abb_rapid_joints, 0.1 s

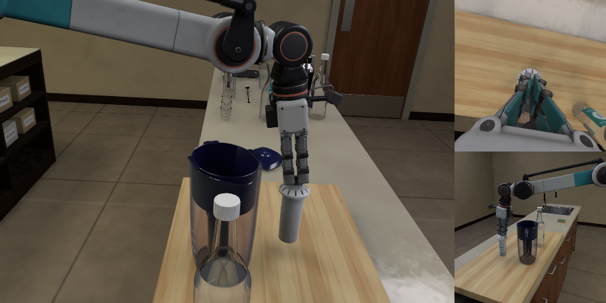R joints 78 71 101 -3 80 -165, 213 -899 253, -1 -17 -98, -100 5 0, 6. Torso joints 362. Camera -507 -761 623, 91 0 -42, 2 -100 5
MoveAbsJ [77.8,70.8,101.4,-2.7,80.1,-165.0], vmax, fine, tool0;
g_MoveTo 6.4;
Set_torso [362.2];

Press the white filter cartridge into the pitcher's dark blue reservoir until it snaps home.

MoveAbsJ [77.8,68.4,97.4,-2.7,80.0,-165.0], vmax, fine, tool0;
g_MoveTo 0.0;
